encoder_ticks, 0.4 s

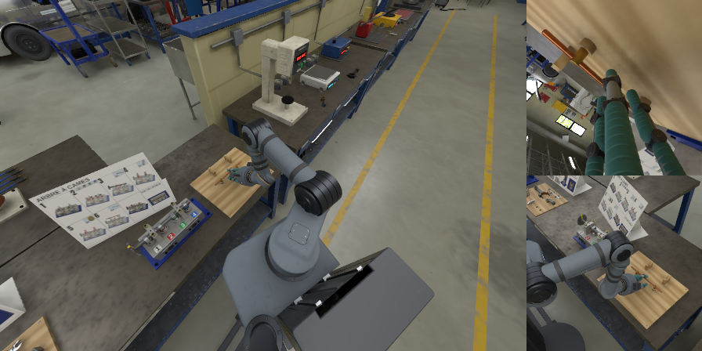R joints 61 -67 78 121 14 -87 111, 608 -25 34, 77 28 -58, -54 -20 -82, 34. Torso joints 843. Base. Camera 2 130 857, 49 -30 -81, -52 -85 0
2736,1286,2935,3425,2204,1055,3311,34,843,0,0,2048

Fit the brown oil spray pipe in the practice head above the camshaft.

2716,1304,2947,3390,2194,1084,3306,0,843,0,0,2048
